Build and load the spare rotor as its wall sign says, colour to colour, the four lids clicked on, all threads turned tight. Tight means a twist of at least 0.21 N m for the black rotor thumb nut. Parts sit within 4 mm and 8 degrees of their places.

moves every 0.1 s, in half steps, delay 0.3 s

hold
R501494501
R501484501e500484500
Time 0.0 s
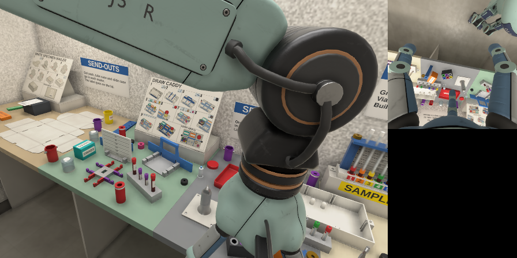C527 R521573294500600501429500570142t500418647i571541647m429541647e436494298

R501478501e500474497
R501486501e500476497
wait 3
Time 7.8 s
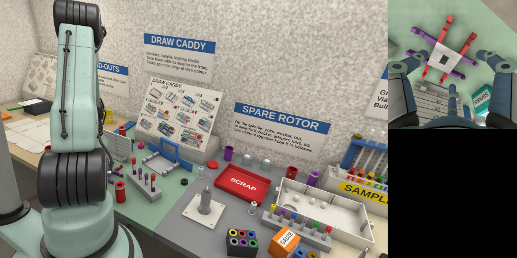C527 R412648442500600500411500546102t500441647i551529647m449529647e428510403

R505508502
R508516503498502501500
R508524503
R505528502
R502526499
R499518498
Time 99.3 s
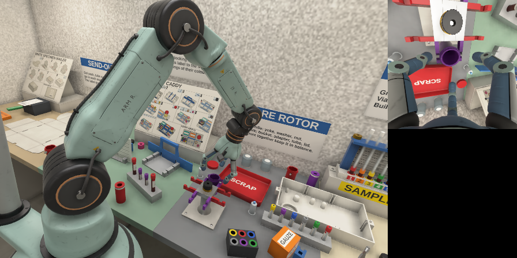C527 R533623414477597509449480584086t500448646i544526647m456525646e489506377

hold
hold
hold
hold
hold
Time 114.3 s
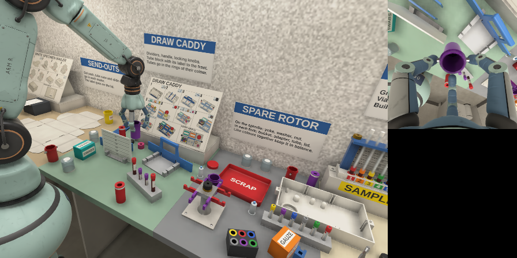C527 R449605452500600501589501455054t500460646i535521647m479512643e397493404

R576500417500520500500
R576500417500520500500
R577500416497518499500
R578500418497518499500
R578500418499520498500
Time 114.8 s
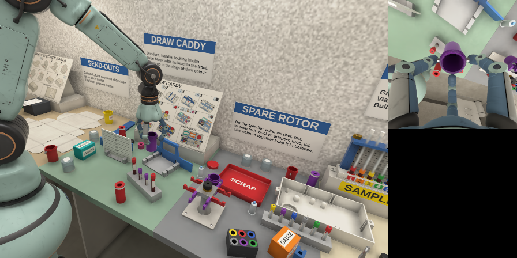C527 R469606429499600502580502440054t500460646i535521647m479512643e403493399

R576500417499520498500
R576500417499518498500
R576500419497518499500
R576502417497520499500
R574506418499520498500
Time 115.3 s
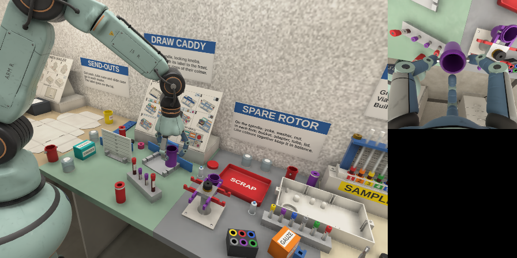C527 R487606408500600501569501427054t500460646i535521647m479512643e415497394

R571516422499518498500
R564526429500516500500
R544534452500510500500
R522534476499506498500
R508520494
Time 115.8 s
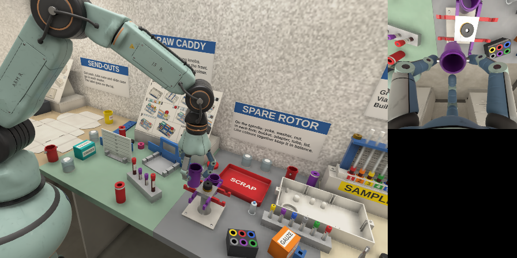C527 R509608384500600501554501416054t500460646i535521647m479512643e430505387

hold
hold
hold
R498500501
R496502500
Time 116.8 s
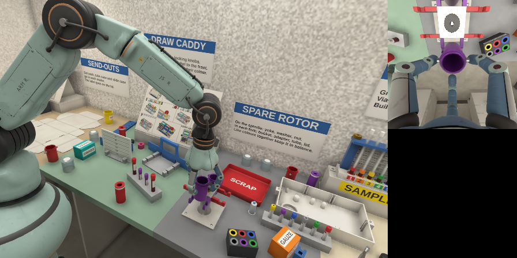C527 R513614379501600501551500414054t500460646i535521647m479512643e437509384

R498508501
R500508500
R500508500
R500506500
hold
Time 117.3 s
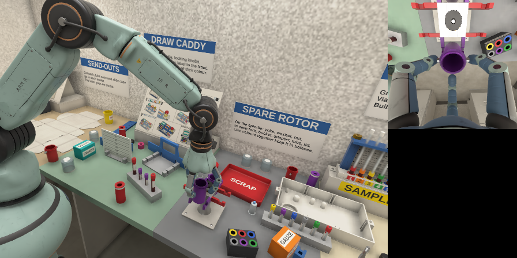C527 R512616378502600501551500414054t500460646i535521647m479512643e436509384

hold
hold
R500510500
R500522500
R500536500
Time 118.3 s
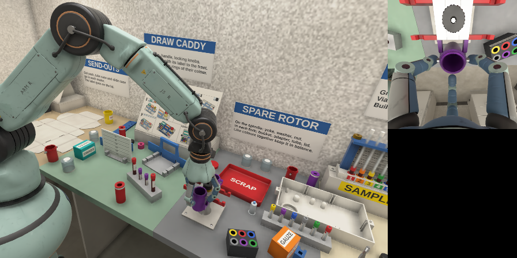C527 R512625378502600501551500414054t500460646i535521647m479512643e440512384

R500508500t500503499i497496499
Rt500499500i501500500m499501500
Rt500497500i503501500m497502500
Rt500495500i505502500m495503500
Rt500489500i510504500m483510503
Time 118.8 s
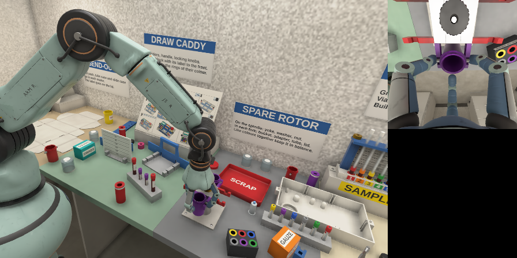C527 R512631378502600502552501414055t500460646i536522647m479512643e443515384

Rt500493500i508503500m483510503
Rt500497500i502500500m486508503
Rt500501500m493504501
Rm496502500
Ri498499500
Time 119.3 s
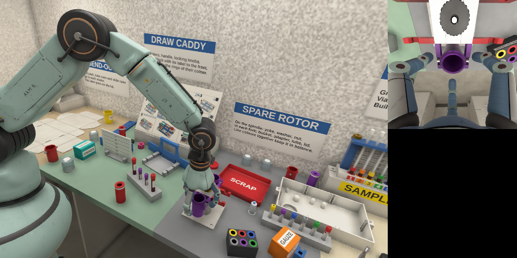C527 R512631378501600502552501414080t500450647i545526647m464521646e443515384

hold
hold
hold
hold
hold
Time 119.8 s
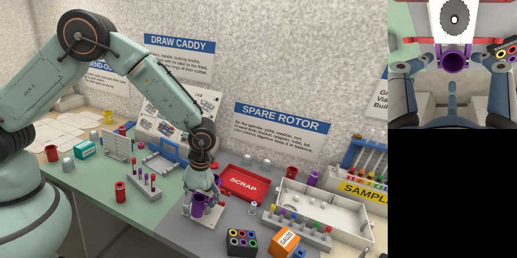C527 R512631378501600502552501414081t500451647i542524647m458524646e443515384

hold
hold
hold
hold
R498484501t500499500i501501499m498501500
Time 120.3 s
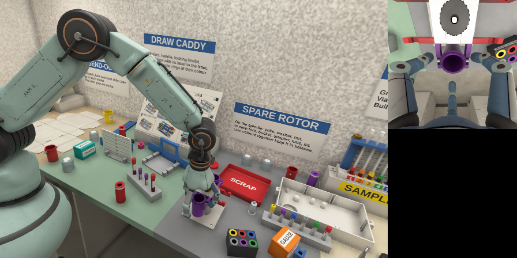C527 R512631378501600502552501414081t500451647i542524647m458524646e443515384

R495464504
R484442521500496500500i501501500m499501500
R471432541500490500500
R454442562498484501500
R441462577498480501500
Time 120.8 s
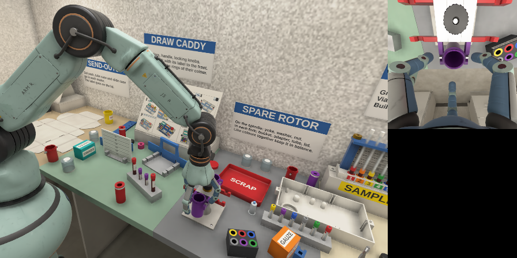C527 R512627379502600502552501414083t500450647i542525646m457525646e441513384

R437482586500480500500
R435494587500480500500
R435500587500478500500
R435500587501478502500
R432500586501478502500
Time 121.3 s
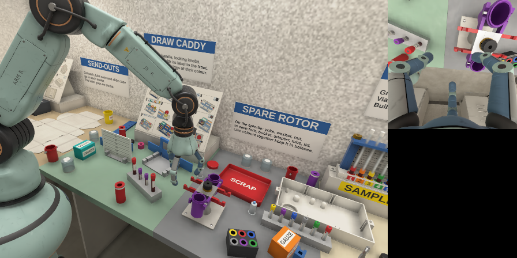C527 R497615398502600501565500424084t500450647i543525647m457525646e427503391

R432500586501478502500
R432500584501476502500
R432500584500476500500
R432500584500476500500
R429500583501476502500
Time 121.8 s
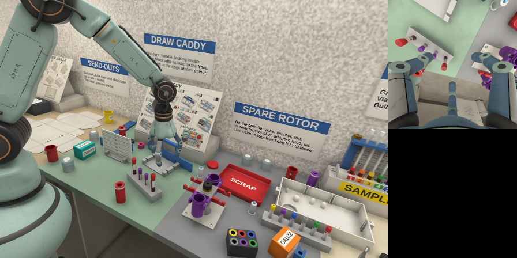C527 R481615419502600501578499437084t500450647i543525647m457525646e416498399

R431500582501474502500
R430500580501474502500
R424500578501474502500
R420500574501474502500
R416500569501472502500
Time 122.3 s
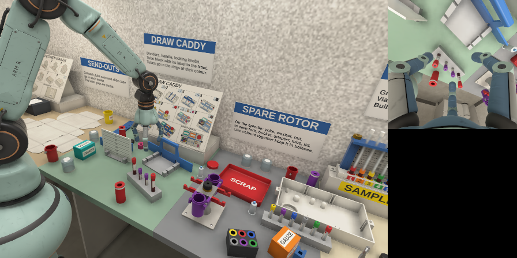C527 R460615444502600500592499460084t500450647i543525647m457525646e407496405

R412500562501472502500
R408500553501472502500
R404500546501472502500
R399500539501472502500
R398500533501474502500
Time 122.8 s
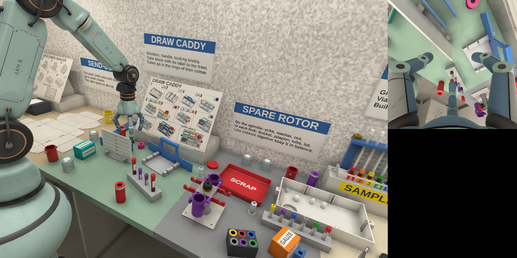C527 R438615463501600500599499484084t500450647i543525647m457525646e399496411

R394500524501472502500
R393500513501472502500
R393500503501470502500
R393500494499470503500
R394500482499470503500
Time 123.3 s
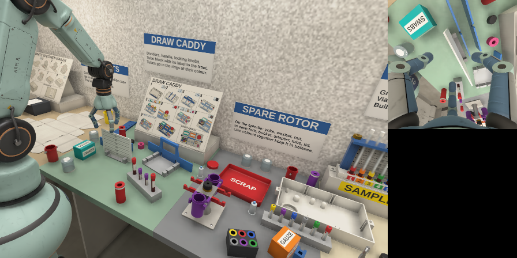C527 R410615473501600500599499511084t500450647i543525647m457525646e390494412

R394500473499470503500
R399500464499470503500
R400504457499470503500
R405516455499472503500
R412534456499474503500
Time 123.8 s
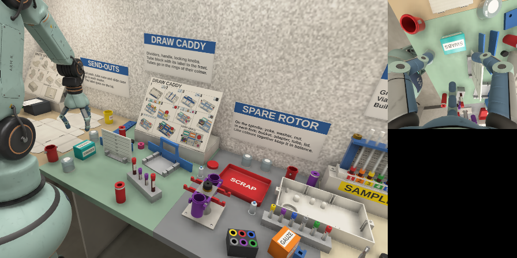C527 R381615469501600500592499538084t500450647i543525647m457525646e381492408

R433560466499480503500
R456578477499488503500
R476570487499494503500
R490546494
R499522498
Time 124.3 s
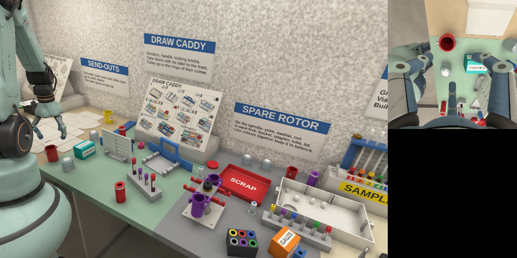C527 R359625458501600500581500558084t500450647i543525647m457525646e375492408

hold
R500500500
hold
hold
hold
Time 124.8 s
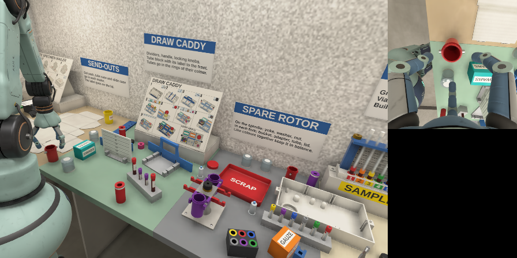C527 R357633457500600499580500559084t500450647i543525647m457525646e371496417

hold
hold
hold
R502512499
R501524497502500499500
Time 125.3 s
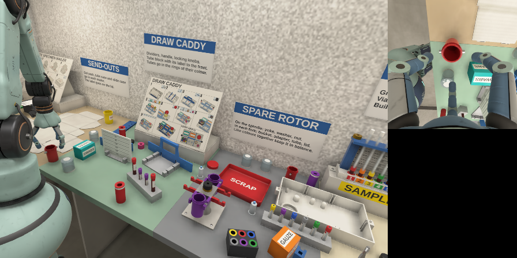C527 R357633457500600499580501559084t500450647i543525647m457525646e371496417

R501534497
R499538498
R500534500
R500524500
hold
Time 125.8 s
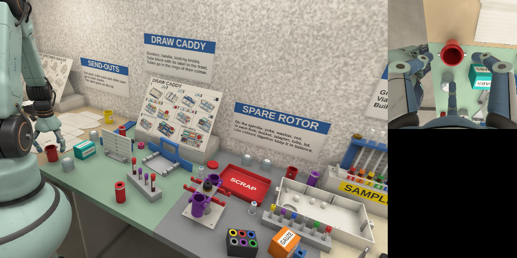C527 R357638457500600500580500559084t500450647i543525647m457525646e370497421

hold
R500500500
Rt500512500i490494500m510494500
hold
Rt500512500i490494500m510494500
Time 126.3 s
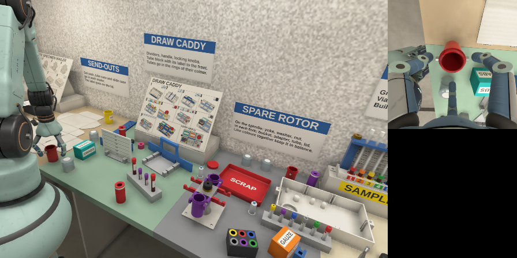C527 R357643457500600500580500559084t500450647i543525647m457525646e369500426

Rt500501500i498499500m501499500
Rt500504499i494495498m504498499
Rt500509497i488491496m509495497
Rt500511497i487490496m511494497
Rt500514497i486488496m511494497
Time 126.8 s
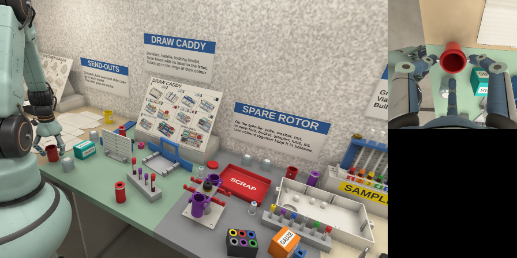C527 R357643457500600500580500559065t500459647i536523647m467519646e369500426

Ri488486496
Ri489485496
Ri489484496m501499500
hold
Ri490483496
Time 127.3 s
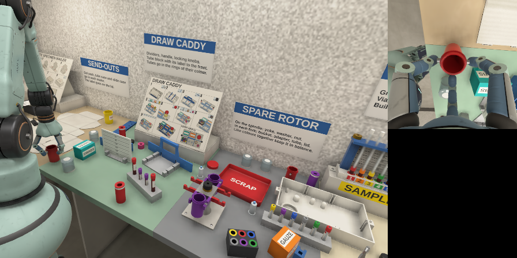C527 R357643457500600500580500559052t500461646i532524646m479512643e369500426

hold
hold
hold
hold
R500484500i490482496
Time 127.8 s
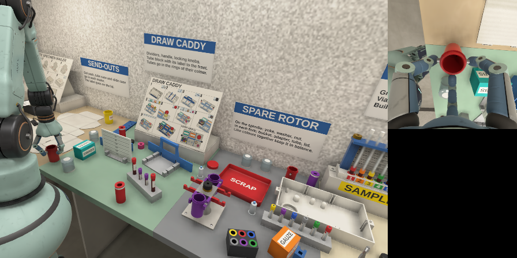C527 R357643457500600500580500559052t500461647i532523646m480512643e369500426

R502462499
R502432499
R502408499
R503396501
R506394504
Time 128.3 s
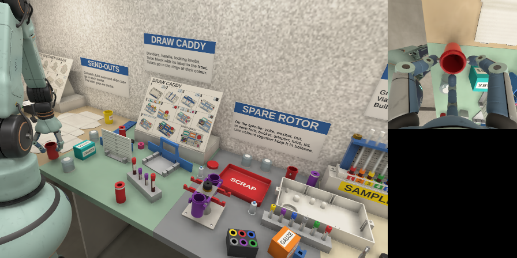C527 R357638457500600500580500559053t500461647i534522647m480512643e370498422

R519396513
R537406522
R561428535500502500500
R581454543
R592478549499502498500
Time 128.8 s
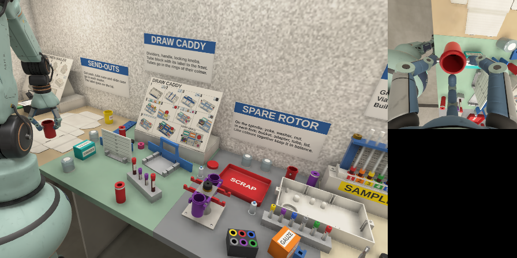C527 R360610458500600500580500560053t500461647i534522647m480512643e377489398

R597494549499502498500
R602502542i490483496
R605502534501502497500
R607502524
R606504513500502500500
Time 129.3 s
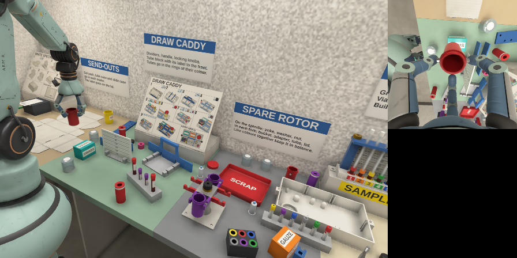C527 R383601470499600500581501558053t500461647i534522647m480512643e381489397

R608504504500502500500
R610502494
R608502484501502497500
R607502473
R603502464499502498500
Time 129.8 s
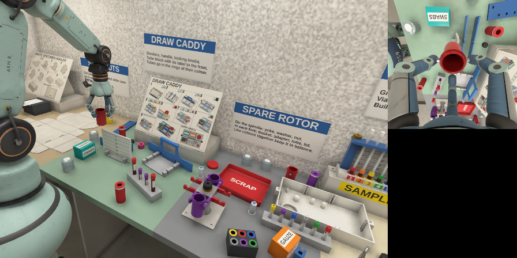C527 R412601474498600500582501557053t500461647i535521647m480512643e387491405

R601502456
R597502447499502498500
R591502441500504500500
R587502432
R582502425
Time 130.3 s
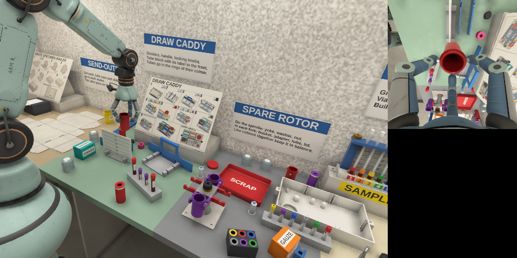C527 R440601464498600501583501556053t500461647i535521647m480512643e394493406

R578502423499502498500
R576502422
R576500423
R579500424499502498500
R581502428
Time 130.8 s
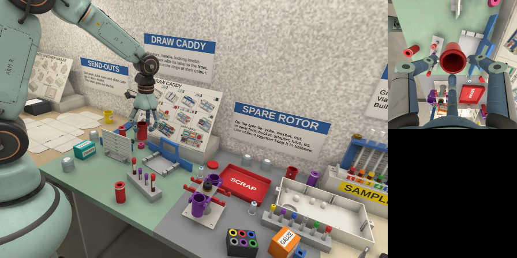C527 R462601445498600502584501554053t500461647i535521647m480512643e402494402

R582502430
R585502433498502501500
R587502436
R588502438
R589500440
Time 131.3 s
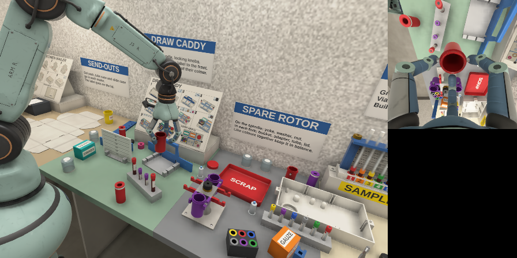C527 R484601425498600502585501553053t500461647i535521647m480512643e412496399

R590500439499502498500
R591502441
R593502440
R591502441
R589504440500502500500
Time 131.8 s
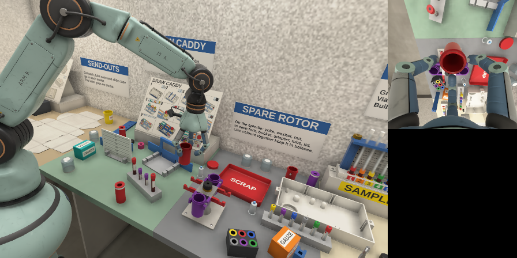C527 R508601408497600502585502552053t500461647i535521647m480512643e428505395

R587512441
R581532446
R568548456
R542548476
R517538490
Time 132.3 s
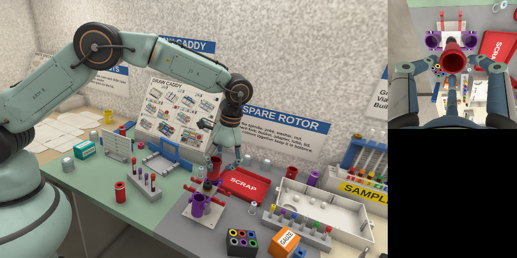C527 R532603391497600502586502551053t500461647i535521647m480512643e447520389

R504520498
hold
hold
hold
hold
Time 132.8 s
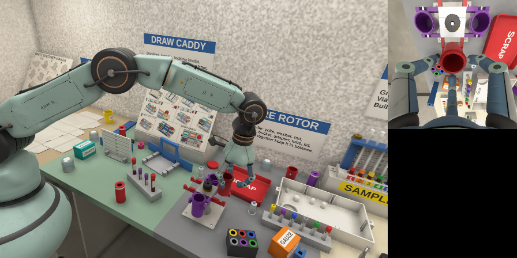C527 R540613386497600502586502551053t500461647i535521647m480512643e457532385

hold
hold
hold
hold
hold
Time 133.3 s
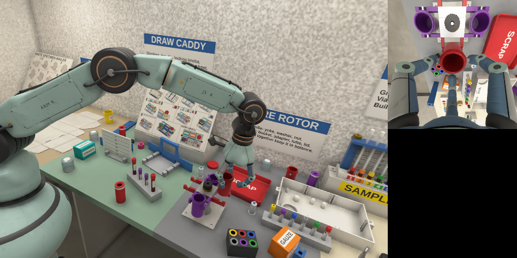C527 R540613386497600502586501551053t500461647i535521647m480512643e456532386

R500502500
R502504499
R501506497
R501508497
R499508498
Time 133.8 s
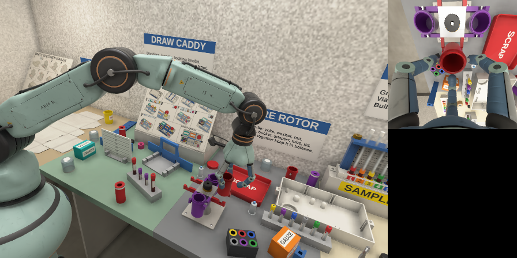C527 R540613386497600502586501551053t500461647i535521647m480512643e457532386

R500508500
R500508500
R500510500
R500508500
R500508500
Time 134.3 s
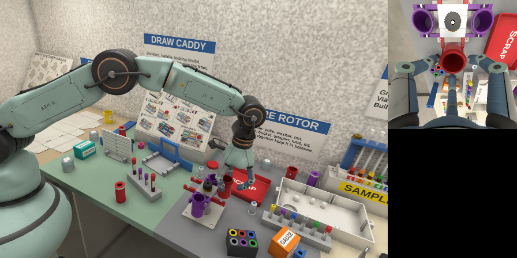C527 R540616386497600502586501551053t500461647i535521647m480512643e457533385

hold
R500502500
hold
hold
hold
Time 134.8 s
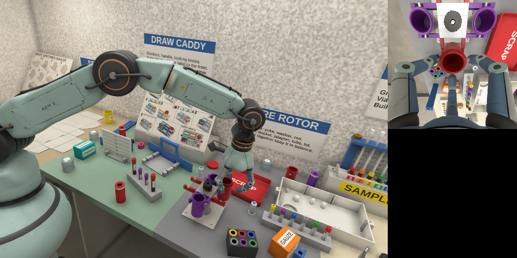C527 R540618386497600502586501551053t500461647i535521647m480512643e457534385

R500510500
R500524500503498501500
R500536500
R499542498
R498542501
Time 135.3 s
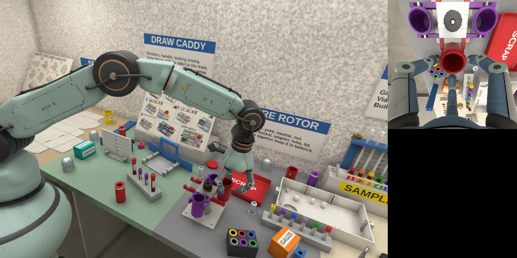C527 R540619386497600502586501551053t500461647i535521647m480512643e458534385

R498536501
R500526500
R500518500t500510498i491488497
Rt500503499i497496499
Rt500499500i501500500m499501500
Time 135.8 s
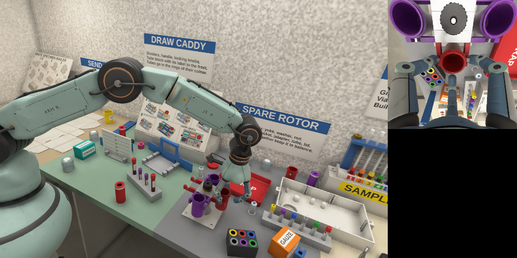C527 R540629386497600503585501552053t500461647i535521647m480512643e460538385

Rt500497500i503501500m497502500
Rt500495500i505502500m495503500
Rt500489500i510504500m483510503
Rt500492500i507503500m483510503
Rt500497500i502500500m486508503
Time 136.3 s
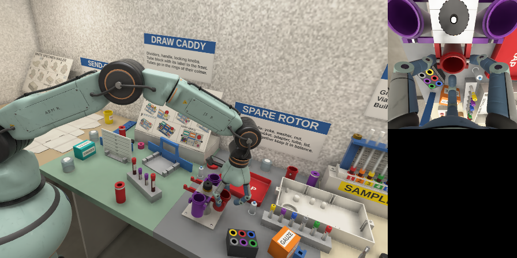C527 R540631386497600503585501552058t500458647i537523647m478513643e460539385

Rm492504501
Rt500502500
Rm498501500
hold
hold
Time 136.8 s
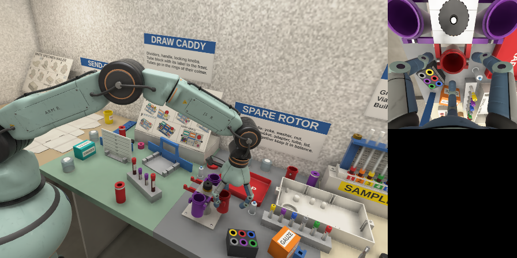C527 R540631386497600503585501552081t500451647i543525647m460523646e460539385

hold
hold
hold
hold
hold
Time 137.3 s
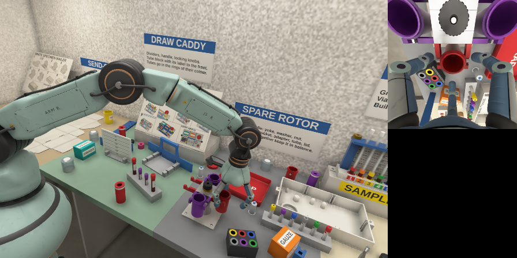C527 R540631386497600503585501552081t500451647i543525647m459524646e460539385

R500498500
R498484501
R495466504
R483442519
R465426537t500506500i495497500m505497500
